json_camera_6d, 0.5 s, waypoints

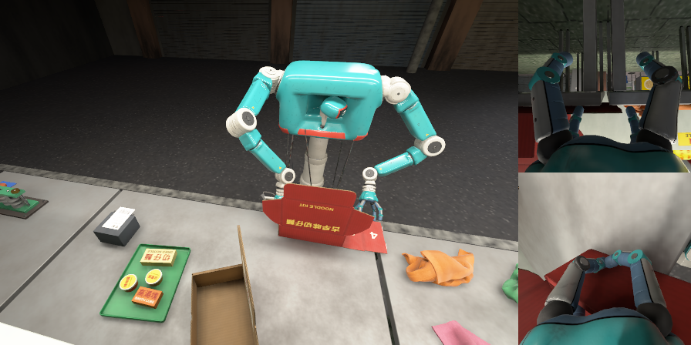R 90 223 1018, -10 99 11, 82 2 57, 11, tips 0 -1 120, 8 0 114, 0 23 119, -21 0 122. L 527 219 1123, -16 96 -22, 80 26 54, 109, tips 0 61 123, 62 0 124, 0 -61 124, -62 0 123. Base. Camera 1619, -1 -78 -62
{"right": {"position": [0.090, 0.223, 1.018], "rotation": [-0.558, -0.146, 0.817, 0.823, 0.022, 0.567], "gripper": 0.011, "thumb": [0.000, -0.001, 0.120], "index": [0.008, 0.000, 0.114], "middle": [0.000, 0.023, 0.119], "ring": [-0.021, 0.000, 0.122]}, "left": {"position": [0.527, 0.219, 1.123], "rotation": [-0.572, 0.087, 0.816, 0.804, 0.258, 0.536], "gripper": 0.109, "thumb": [0.000, 0.061, 0.123], "index": [0.062, 0.000, 0.124], "middle": [0.000, -0.061, 0.124], "ring": [-0.062, 0.000, 0.123]}, "base": [0.000, 0.000, 0.000]}

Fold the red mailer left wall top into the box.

{"right": {"position": [0.090, 0.224, 1.018], "rotation": [-0.558, -0.137, 0.818, 0.824, 0.025, 0.566], "gripper": 0.000, "thumb": [-0.001, 0.020, 0.100], "index": [-0.002, 0.000, 0.106], "middle": [-0.001, -0.002, 0.105], "ring": [0.017, -0.004, 0.091]}, "left": {"position": [0.518, 0.253, 1.094], "rotation": [-0.600, 0.120, 0.791, 0.782, 0.296, 0.549], "gripper": 0.110, "thumb": [0.000, 0.062, 0.123], "index": [0.062, 0.000, 0.123], "middle": [0.000, -0.061, 0.123], "ring": [-0.061, 0.000, 0.124]}, "base": [0.000, 0.000, 0.000]}
